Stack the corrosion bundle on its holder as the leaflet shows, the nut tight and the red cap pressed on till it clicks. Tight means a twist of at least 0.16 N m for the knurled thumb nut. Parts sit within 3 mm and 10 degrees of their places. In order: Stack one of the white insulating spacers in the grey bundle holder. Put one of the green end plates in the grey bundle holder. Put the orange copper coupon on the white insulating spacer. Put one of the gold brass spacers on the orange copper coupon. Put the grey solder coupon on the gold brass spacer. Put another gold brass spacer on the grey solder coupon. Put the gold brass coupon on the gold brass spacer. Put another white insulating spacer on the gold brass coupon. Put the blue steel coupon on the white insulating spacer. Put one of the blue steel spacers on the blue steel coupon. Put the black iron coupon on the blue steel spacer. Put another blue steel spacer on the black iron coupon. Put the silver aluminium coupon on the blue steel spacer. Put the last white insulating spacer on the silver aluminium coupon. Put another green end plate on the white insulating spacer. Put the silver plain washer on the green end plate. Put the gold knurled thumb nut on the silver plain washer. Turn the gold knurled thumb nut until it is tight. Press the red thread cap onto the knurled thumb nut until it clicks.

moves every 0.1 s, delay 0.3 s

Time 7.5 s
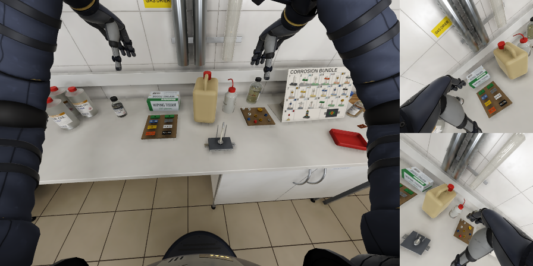C547 R551541364500600500497500600096t515488623i521606624m504606625r487607622l472604602e606542305 L444535365500600500503500400096t515512623i521394624m504394625r487393622l472396602e404545305

hold
Lm500502500
Li498500500m500519499r500511501l500502501
Li496500500m500544485r500542494l502524507
Li495500500m501554462r502563467l506554496
Lm502539457r503549448l507560468
Li498500500m502516470r502521458l505537455
Lm501504488l501510466
Lm500501494
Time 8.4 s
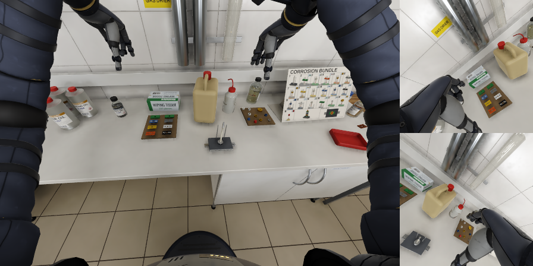C547 R551541364500600500497500600096t515488623i521606624m504606625r487607622l472604602e606542305 L444535365500600500503500400075t515512623i517395624m505448598r489451601l476440605e404545305

Lm500500496r500500498l500498495
Rm500498500 Lr500500498l500499497
Ri498500500m500481499r500489501l500498501 Lr500500498l501500498
Ri496500500m500456485r500458494l502476507 Lr500500498l501500499
Ri495500500m502446462r502437467l506446496
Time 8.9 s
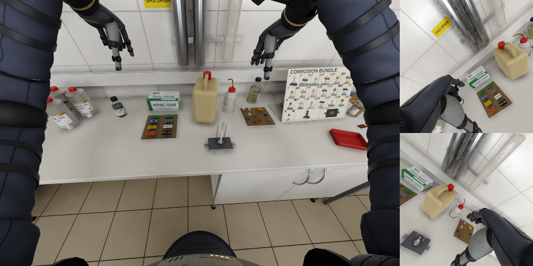C547 R551541364500600500497500600096t515488623i521606624m504606625r487607622l472604602e606542305 L444535365500600500503500400072t515512623i515394624m506456575r490460569l478461561e404545305

Rm502461457r503451448l507440468
Ri498500500m502484470r502479458l505463455 Lr500499499
Rl501490466
Rm500499494
Rm500500496r500500498l500502495
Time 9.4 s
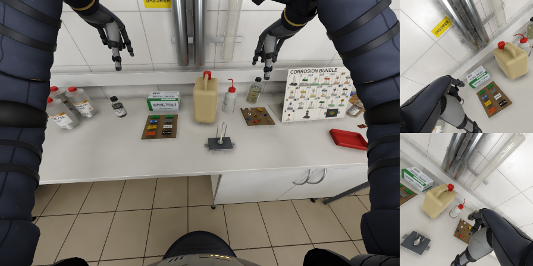C547 R551541363500600500497500600072t515488623i516604624m506545584r490540579l478540585e606542305 L444535365500600500503500400072t515512623i515394624m506456575r490460567l479461560e404545305

Rr500500498l500501497
Rr500500498l501500498 L499498503502500502500
Rr500500498 L497495507505501504500
L494492511509502507500
L491489515512503510500
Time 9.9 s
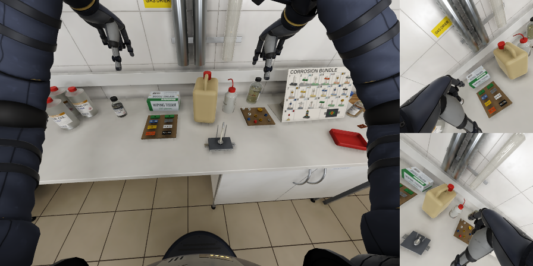C547 R551541364500600500497500600072t515488623i515606624m506544575r490539569l478539560e606542305 L444535365500600500503500400072t515512623i515394624m506456575r490460567l479461560e404545305

Rr500501499 L489484519515503514500
L487478522518503518500e499496499
L485471524520504522500
L483464525523504527500
L482455524525504532500
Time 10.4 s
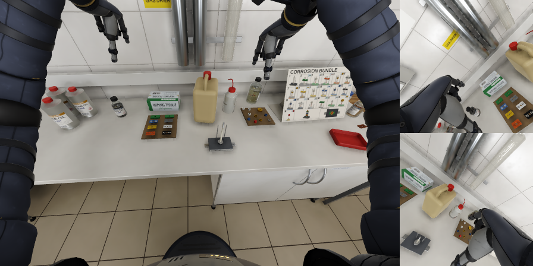C547 R551541364500600500497500600072t515488623i515606624m506544575r490540567l479539560e606542305 L439528374481596521497521402072t515512623i515394624m506456575r490460567l479461560e402543304

L484446520527503536500
L489440515528503538500
L497437510527503540500
L504437505526502541500
L513441501525502542500
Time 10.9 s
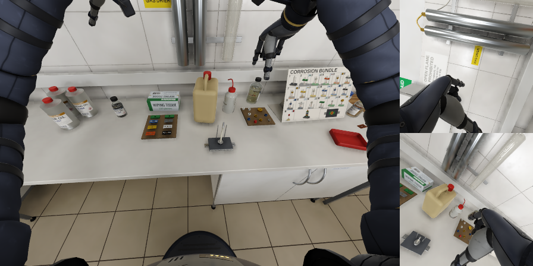C547 R551541364500600500497500600072t515488623i515606624m506544575r490540567l479539560e606542305 L428503388439553559468551420072t515512623i515394624m506456575r490460567l479461560e400539302

L521447497524502542500e494492493
L528455493523503543500e493490492
L534464491520503544500e492490491
L538476491517503544500e493489491
L540488491515502544500e493491491
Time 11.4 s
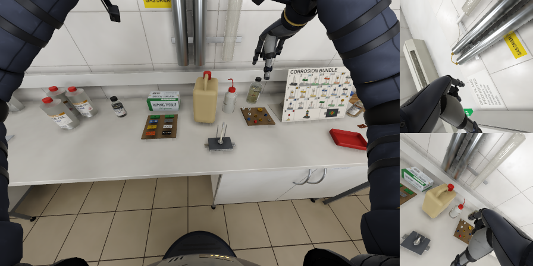C547 R551541364500600500497500600072t515488623i515606624m506544575r490540567l479539560e606542305 L434467389433469567427540445072t515512623i515394624m506456575r490460567l479461560e398533299

L540500493513502545500e494492492
L538512496510501545500e494492492
L533522498508500543500e494491491
L527529500506500541500
L520535502503500539500
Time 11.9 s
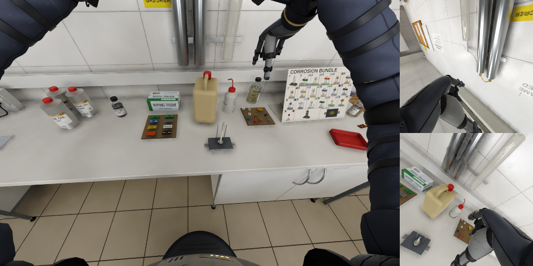C547 R551541364500600500497500600072t515488623i515606624m506544575r490540567l479539560e606542305 L457458384487415551413485453072t515512623i515394624m506456575r490460567l479461560e394528295

L513538504502499536500
L506539505501498533500
L501537505499498530500
L497534505498499526500
L495530504498499522500
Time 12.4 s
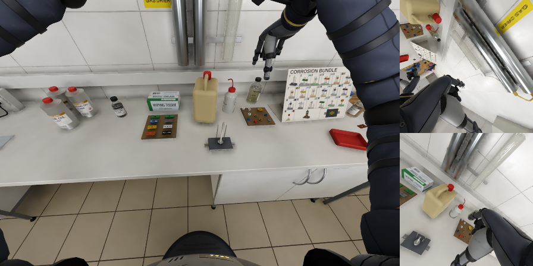C547 R551541364500600500497500600072t515488623i515606624m506544575r490540567l479539560e606542305 L471476385548425545445434448072t515512623i515394624m506456575r490460567l479461560e392524291

L494525504499498518500
L494519503499498514500e499499498
L495514502498499509500e499502500
L497507501499500505500
hold
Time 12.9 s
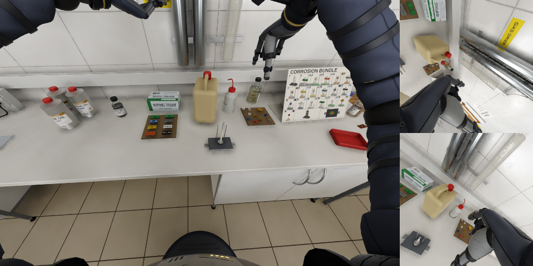C547 R551541364500600500497500600072t515488623i515606624m506544575r490540567l479539560e606542305 L470495388574454548481416449072t515512623i515394624m506456575r490460567l479461560e390521287

hold
L501500500
hold
B500500499
B500500493
B500500482
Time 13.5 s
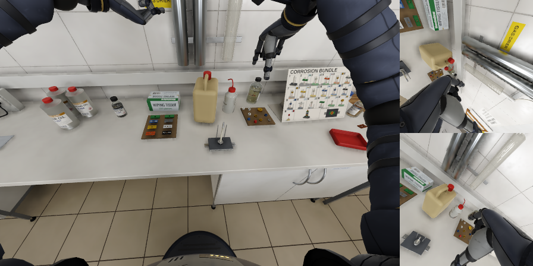C547 R551541364500600500497500600072t515488623i515606624m506544575r490540567l479539560e606542305 L469497388576457549485415449072t515512623i515394624m506456575r490460567l479461560e390522287

B500500470
R503500499 L503500500 B500500459
L504500500 B500500449
B500500440
R501500499 B500500433
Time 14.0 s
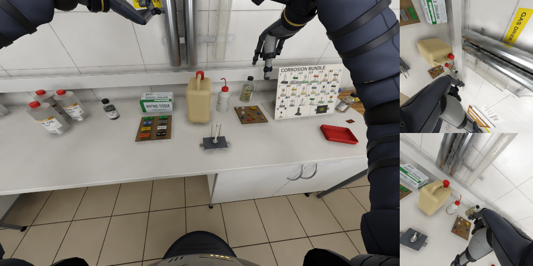C547 R551541364500600500497500600072t515488623i515606624m506544575r490540567l479539560e605542307 L469497388576457549485415449072t515512623i515394624m506456575r490460567l479461560e389522286

L501499499 B500500428
B500500424
R501500500 B500500422
B500500423
B500500425
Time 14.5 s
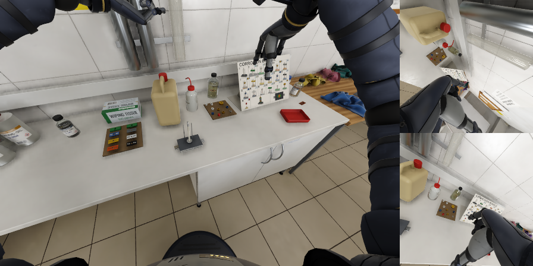C547 R552541363500600500497500600072t515488623i515606624m506544575r490540567l479539560e604542308 L470497388576457549485415450072t515512623i515394624m506456575r490460567l479461560e388522284

R500499499 B500500429
B500500435
R499499499 B500500442
B500500451
L498500500 B500500461
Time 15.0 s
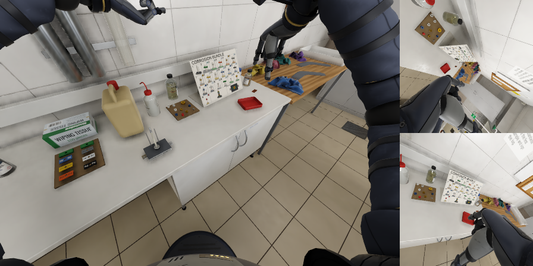C547 R552541363500600500497500600072t515488623i515606624m506544575r490540567l479539560e604542308 L470497388576457549485415450072t515512623i515394624m506456575r490460567l479461560e388522285

R498500500 B500500473
B500500484
R497500500 L497500499 B502500495
L497500499 B511500500
B525500501
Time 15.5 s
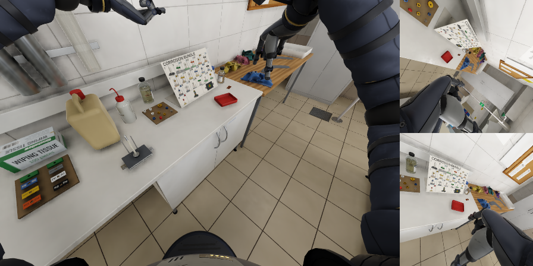C547 R551541363500600500497500600072t515488623i515606624m506544575r490540567l479539560e605542306 L470497388576457549485415449072t515512623i515394624m506456575r490460567l479461560e389522287

B539500501
B549500501
B555500500
B556500500
B552500500
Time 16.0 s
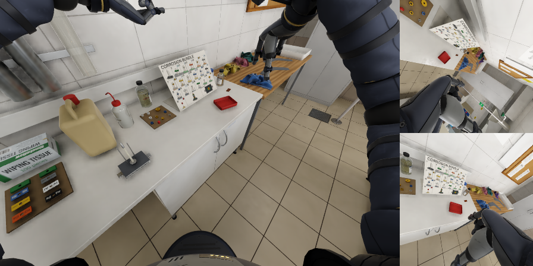C547 R551541364500600501497499600072t515488623i515606624m506544575r490540567l479539560e606542304 L469496388576457549485415449072t515512623i515394624m506456575r490460567l479461560e390522286

B544500500
B532500500
B518500500
B505500503
B500500511
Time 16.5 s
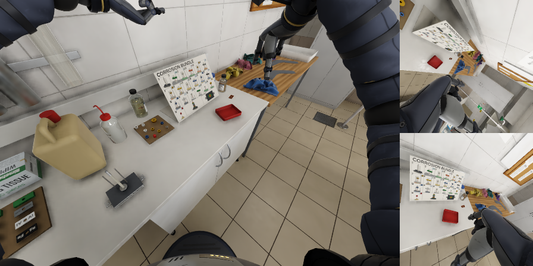C547 R551541363500600500497500600072t515488623i515606624m506544575r490540567l479539560e606542303 L469497388576458549485415450072t515512623i515394624m506456575r490460567l479461560e390522285

B499500523
R498499501 L497500500 B500500535
B500500546
R497501502 B500500556
L498499498 B500500564
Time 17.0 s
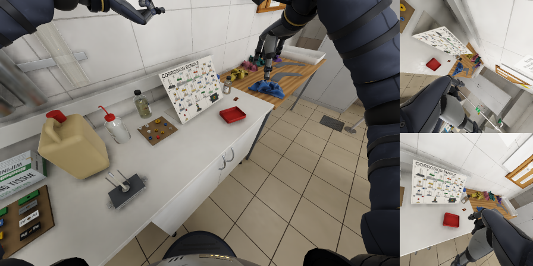C547 R551541364500600500497500600072t515488623i515606624m506544575r490540567l479539560e606542305 L469496388576457549485415449072t515512623i515394624m506456575r490460567l479461560e390522290

B500500570
R499499499 B499500574
B499500577
B500500578
L499500500500499500500 B501500576
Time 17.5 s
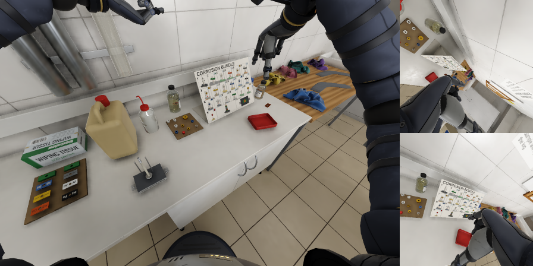C547 R551541364500600500497500600072t515488623i515606624m506544575r490540567l479539560e608542303 L469497388576457549485415449072t515512623i515394624m506456575r490460567l479461560e391522291

B500500573
L501499499 B500500568
B500500560
B500500551
R502500500 B500500542
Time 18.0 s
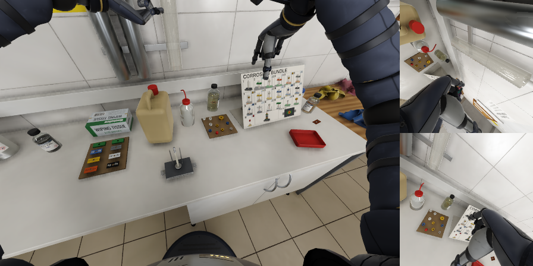C547 R551541364500600500497500600072t515488623i515606624m506544575r490540567l479539560e608542303 L468497388576457549485415449072t515512623i515394624m506456575r490460567l479461560e391522290

L502500500 B500500531
R502500499 L502500500 B500500518
L503500500500501500500 B500500507
R503500499
hold
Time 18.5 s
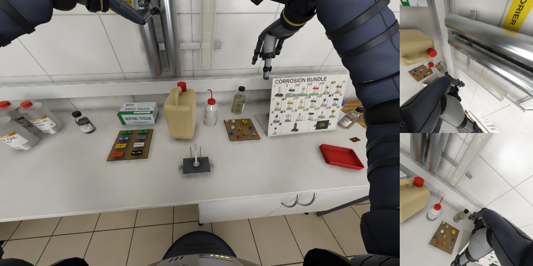C547 R551541364500600500497500600072t515488623i515606624m506544575r490540567l479539560e606542305 L469497388576457549485415449072t515512623i515394624m506456575r490460567l479461560e390521288

hold
hold
R500501500t500501500i500499500 L499501499t500499500i500501500
R502507500500502500500t500509502i500491502e507500495 L497506497500500501500t500491502i500509502
R504515500501504501500t500512501i500488501e511501492 L493514494499500503500t500488501i500512501
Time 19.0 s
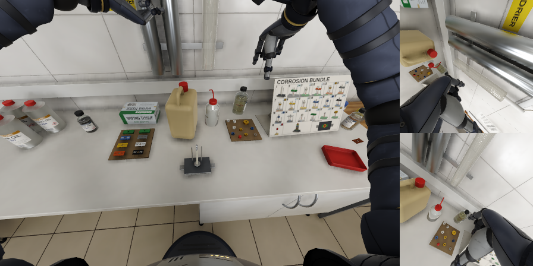C547 R551541363500600500497500600072t515488623i515606624m506544575r490540567l479539560e606542305 L469497388576457549485415450072t515512623i515394624m506456575r490460567l479461560e390522287

R505524500502509502500t500513499i500485496e513508491 L487524488497499506500t500486501i500515501
R506530499503515503500t500511495i500488492 L482532484496498510500t500489500i500512500
R506529499503517504500t500511488i501487483 L480537482495498514500t500495500i500505500
R506528500503517504500t501512485i501489487 L479539481494498516500t500496500i500504500
R507526500503518504500t501510487i501490492 L481537482493497517500t500497500i500503500r500500499
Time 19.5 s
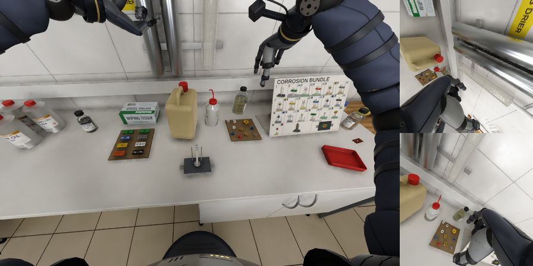C547 R553551364497600503511497599046t515504623i515586621m506544575r490540567l479539560e611545302 L464507384579466551493412452047t515496625i515412625m506456575r490460567l479461560e384523282

R506524500503518503500t501513493i501491498 L483534483493497518500t500488500i500512500m500500498r500500498l500500498
R506523500503518503500t500506497i500496499m500500499r500500499 L484532484493497518500t500499500i500502500m500500499r500500499l500500499
R505523500504518503500t500509497i501493497m500500497r500500497l500501498e502507498 L484531485493498517500t500501500i500497500l500500501e496494489
R505522499504517503500t500501500i500498500m500499500r500500499l500501500e502501498 L484529486493498517500m500500501r500500501l500500501
R504521499503517504500m500500501r500500501e502497498 L486528487493497518500
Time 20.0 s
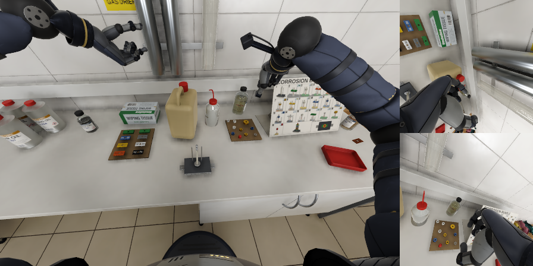C547 R556565364492599511543494590020t517522606i517570607m506544574r490540566l479539560e613552300 L454528374582499558524410464033t515487625i515422626m506456573r490460565l479461558e378523272

R504520500503518504500t500498501i500500501r500500501l500500501e499498501 L487528487493497518500
R505520500503518504500t500506498i501493497m500500498r500500498l500500498e499498501 L487526487493497517500
R505522500503517504500t501502500i500501500m500500501r500501500l500499500e499498501 L487528487493497517500
R504521500503517503500m500500501r500500501e499496502 L488527487493498518500
R504522499503518503500t500498501i499504502e496498504 L488527487493497518500
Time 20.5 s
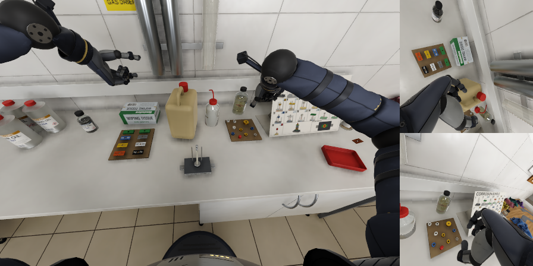C547 R558575364491598519568492573016t517524606i517568607m506544574r490540566l479539560e614552299 L446544368575529559551417476040t515491625i515416626m506456574r490460566l479461560e377520269

R504522499503518504500e495499505 L488526488493497517500
R505523500503518504500e496500504 L488528488493497517500
R505524500503518503500e495500505 L488529488493497517500
R505526500503518503500e494498505 L487529487493497517500e505501510
R505527500504517504500e494496505 L487530486493497517500e504505511
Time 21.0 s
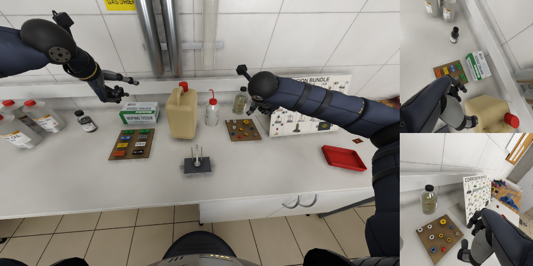C547 R561587364492596528589494546015t517526606i517569608m506543574r490540566l478538560e613551301 L439560360558558557576436488040t515491625i515416626m506456574r490460566l479461560e379518269

R506529500503516504500e494497505 L487531486493498517500e505505513
R507530500502515503500e494503505 L486533486493498518500e505508515
R505525500502510502500e495507503 L485535486493497518500e505510516
R503518500501505501500 L485537485493497517500e504514516
R502509500 L483540483494497517500e504516516
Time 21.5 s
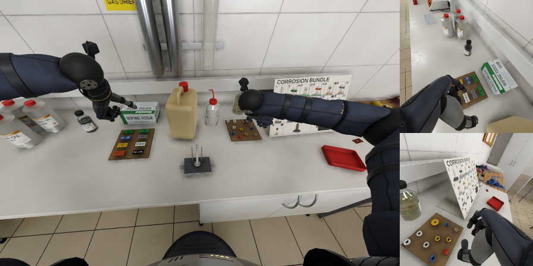C547 R564602365496593536599499515015t517525606i517569608m506543574r490540566l478538560e610551303 L431577353533580551593463499040t515491625i515416626m506456574r490460566l479461560e381518274

L482542482494497516500
L483539483495498513500
L486533485496498509500e498521508
L489524489498499505500e494520502
L492516493
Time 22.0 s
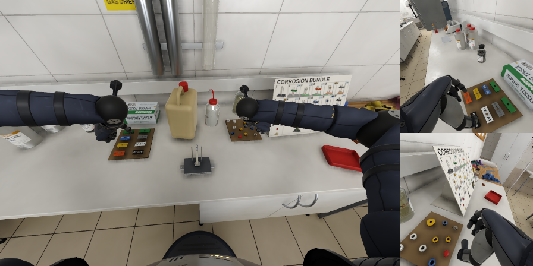C547 R566609365497593537600500508015t517525606i517569608m506543574r490540566l478538560e608553304 L420599344503591541600493507040t515491625i515416626m506456574r490460566l479461560e384525282

L496508497
hold
hold
hold
hold
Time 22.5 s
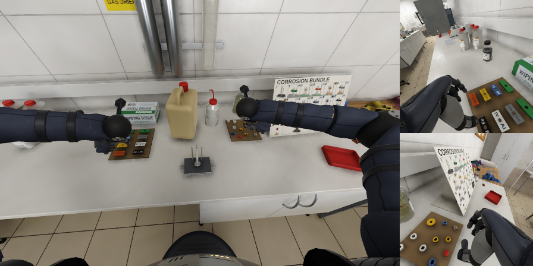C547 R566609365497593537600500508015t517525606i517569608m506543574r490540566l478538560e608553304 L416609340497592539600500508040t515491625i515416626m506456574r490460566l479461560e383533284

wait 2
R498502506500498500500 L502501506
R496505513500495500500 L503504513
R494509519500490500500 L505507524
R493511523500485500500 L508510533
R493510522500482500500 L509512540
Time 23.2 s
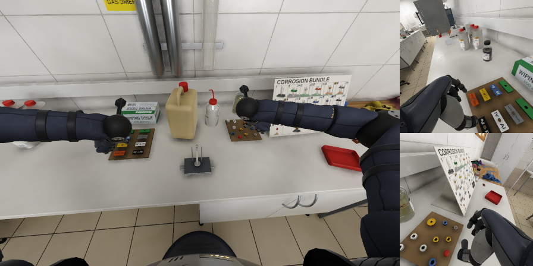C547 R565609366497593538600500509015t517525606i517569608m506543574r490540566l478538560e608553305 L416609341497592539600500508040t515491625i515416626m506456574r490460566l479461560e383533285

R494509519500482500500 L510514543
R495508518500482500500 L510515543
R495507517501482500500 L509516542
R495507516501482500500 L507516536
R495507516500482500500 L506515529e522511516
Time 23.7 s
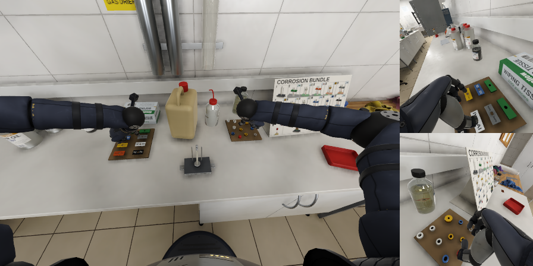C547 R561614377487593535594500535015t517525606i517569608m506543574r490540566l478538560e607554305 L420615359497592539600500508040t515491625i515416626m506456574r490460566l479461560e393536296

R495507516500483501500 L504512519
R495507515500483501500 L502509511
R495507515501482500500 L500505504
R495507515501482500500
R495508516500482501500
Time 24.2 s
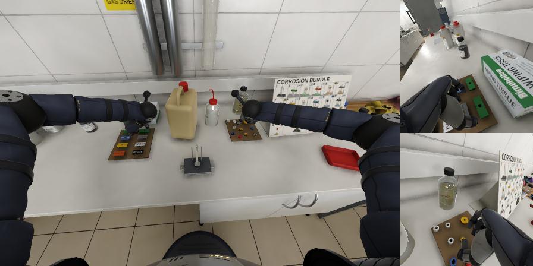C547 R558618386476593528577500564015t517525606i517569608m506543574r490540566l478538560e609555304 L423623376497592538600500508040t515491625i515416626m506456574r490460566l479461560e405542306

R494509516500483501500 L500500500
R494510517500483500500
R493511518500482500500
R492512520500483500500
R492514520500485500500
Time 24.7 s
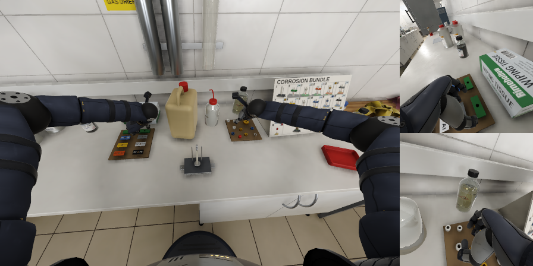C547 R554623394468593519551500586015t517525606i517569608m506543574r490540566l478538560e608557304 L423624378497592539600500508040t515491625i515416626m506456574r490460566l479461560e406543306

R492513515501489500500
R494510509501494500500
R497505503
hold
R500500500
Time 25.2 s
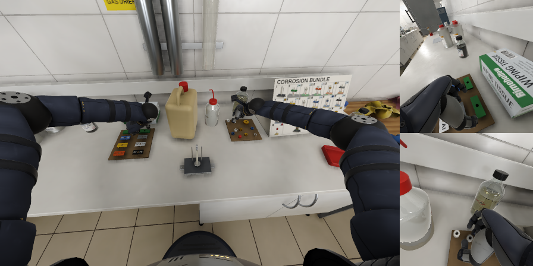C547 R550630404464593509524500597015t517525606i517569608m506543574r490540566l478538560e599562309 L424624378497592539600500508040t515491625i515416626m506456574r490460566l479461560e406543306

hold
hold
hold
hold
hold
